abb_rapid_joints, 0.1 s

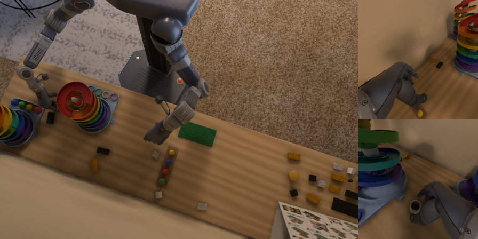R joints 56 44 -69 65 83 -67 -30, 516 -218 760, -26 39 -88, 86 51 -3, 32, tips 15 14 125, 15 79 125, 6 44 74, -10 40 66, -21 39 60. L joints 69 45 -35 107 68 -102 -5, 433 328 999, 2 -27 -96, -97 24 -9, 31, tips 15 -15 125, 14 -79 125, 6 -44 74, -10 -40 66, -21 -39 60. Torso joints 548. Base. Camera 558 540 2250, -18 -11 -98, -50 87 0
T_ROB_R: MoveAbsJ [56.5,44.4,-69.3,64.8,82.6,-67.4,-29.8], vmax, fine, tool0;
T_ROB_R: g_MoveTo 32.1;
T_ROB_R: Set_thumb [15.0,14.4,124.8];
T_ROB_R: Set_index [15.1,79.2,125.4];
T_ROB_R: Set_middle [6.2,43.7,73.9];
T_ROB_R: Set_ring [-9.5,39.8,65.8];
T_ROB_R: Set_little [-21.3,39.2,59.8];
T_ROB_L: MoveAbsJ [69.3,45.4,-35.0,107.3,68.2,-102.4,-4.7], vmax, fine, tool0;
T_ROB_L: g_MoveTo 31.5;
T_ROB_L: Set_thumb [15.0,-14.8,124.5];
T_ROB_L: Set_index [14.5,-78.7,125.4];
T_ROB_L: Set_middle [6.3,-43.8,74.1];
T_ROB_L: Set_ring [-9.8,-40.3,65.8];
T_ROB_L: Set_little [-21.0,-39.3,59.5];
Set_torso [548.4];
Set_base [0.0,0.0,0.0];

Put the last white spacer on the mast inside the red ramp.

T_ROB_R: MoveAbsJ [55.7,43.1,-69.1,62.7,82.3,-66.1,-31.8], vmax, fine, tool0;
T_ROB_R: g_MoveTo 32.2;
T_ROB_R: Set_thumb [15.1,13.9,124.8];
T_ROB_R: Set_index [15.1,79.5,125.4];
T_ROB_R: Set_middle [6.2,43.3,73.3];
T_ROB_R: Set_ring [-9.5,39.7,65.8];
T_ROB_R: Set_little [-21.2,39.2,59.9];
T_ROB_L: g_MoveTo 31.6;
T_ROB_L: Set_thumb [15.2,-14.8,124.6];
T_ROB_L: Set_middle [6.3,-43.1,73.4];
T_ROB_L: Set_ring [-9.9,-40.3,65.3];
T_ROB_L: Set_little [-21.4,-38.6,58.9];
Set_base [-0.1,0.1,0.0];
